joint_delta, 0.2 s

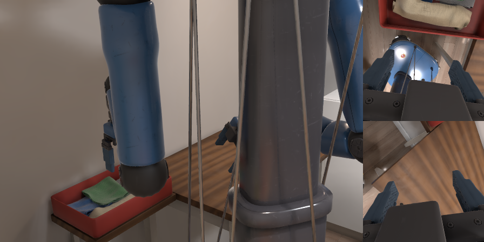R joints -17 -27 126 10 -65 -83, 368 -92 180, 48 31 -82, 85 7 53, 94. L joints -1 -12 129 -1 -108 30, 374 214 217, 15 1 -99, 49 -87 7, 94. Torso joints 788. Base. Camera -725 335 702, 91 -24 -33, -27 -96 -5

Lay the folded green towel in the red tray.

done
